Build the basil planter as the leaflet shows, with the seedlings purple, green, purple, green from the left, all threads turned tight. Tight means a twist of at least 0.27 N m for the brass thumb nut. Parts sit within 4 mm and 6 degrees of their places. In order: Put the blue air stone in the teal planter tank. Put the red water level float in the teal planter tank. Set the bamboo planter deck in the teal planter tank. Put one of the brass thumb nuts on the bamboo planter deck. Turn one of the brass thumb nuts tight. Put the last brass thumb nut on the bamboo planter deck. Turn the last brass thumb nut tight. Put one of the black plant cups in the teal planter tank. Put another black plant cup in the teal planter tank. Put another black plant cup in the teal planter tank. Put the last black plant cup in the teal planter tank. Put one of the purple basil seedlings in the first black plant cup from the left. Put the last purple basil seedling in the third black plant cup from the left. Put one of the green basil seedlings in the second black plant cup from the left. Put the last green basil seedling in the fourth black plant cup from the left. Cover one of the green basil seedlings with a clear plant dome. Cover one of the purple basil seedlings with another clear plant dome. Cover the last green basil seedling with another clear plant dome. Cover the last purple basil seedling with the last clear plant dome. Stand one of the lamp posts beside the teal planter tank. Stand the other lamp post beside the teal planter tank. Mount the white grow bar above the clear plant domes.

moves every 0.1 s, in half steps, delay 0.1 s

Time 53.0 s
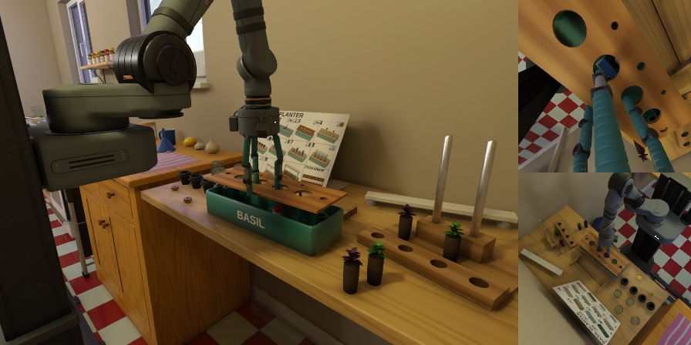C516 R501564429500600502567498574068e487435413

hold
R500498500
hold
R502500500
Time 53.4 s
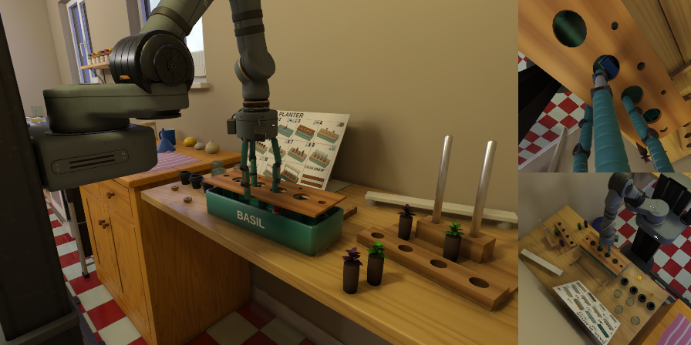C516 R500565429500600501567499574068e487435413

R502504500
R500508500
R500510500
R500510500
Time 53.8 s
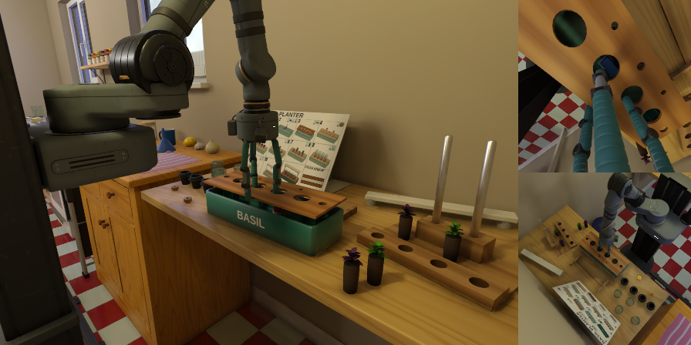C516 R501566429501600502567498574068e488436414

R500512500
R500512500e500512498
R500510500
R498508498
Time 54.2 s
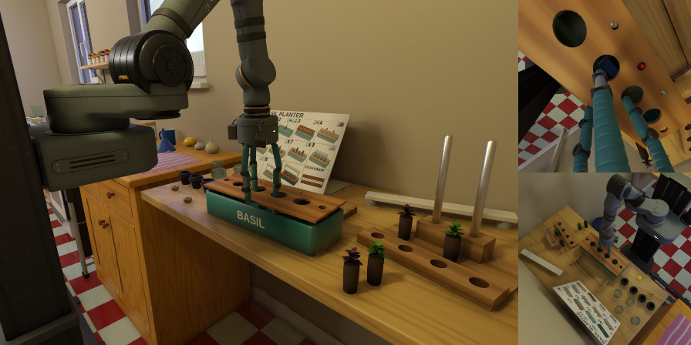C516 R501569429500600501567499574068e489438414

R500510500
R500512500
R500510500
R500506500
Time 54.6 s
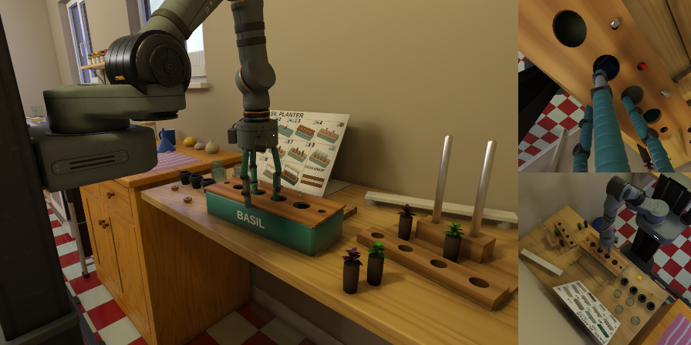C516 R500571429500600502567499574068e489440415

R500498500
hold
hold
hold
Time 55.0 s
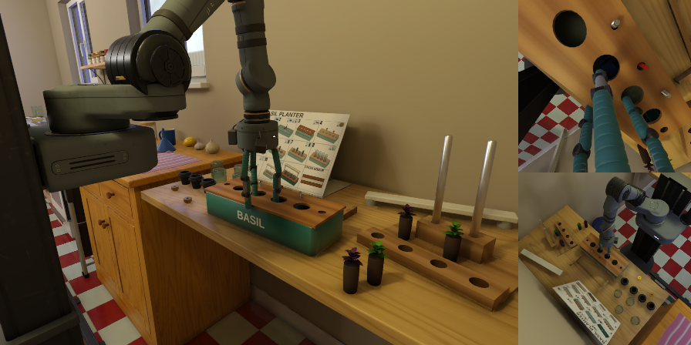C516 R500571429500600501567499574068e490441416

hold
hold
R500500500500500500510
R500500500500500500505
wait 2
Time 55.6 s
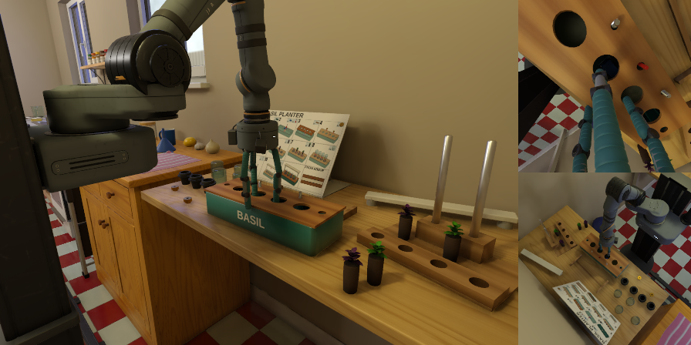C516 R501571429500600501567499574073e490441416

R500500500500500500506
hold
R502500502500500500509
R502500504
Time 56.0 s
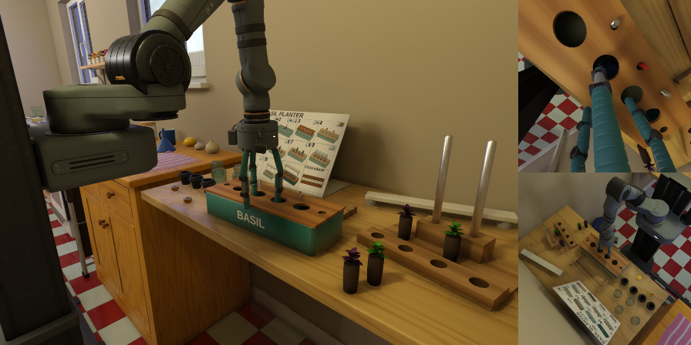C516 R501571429500600501567499574081e490441416

R502500504
hold
hold
R500480500
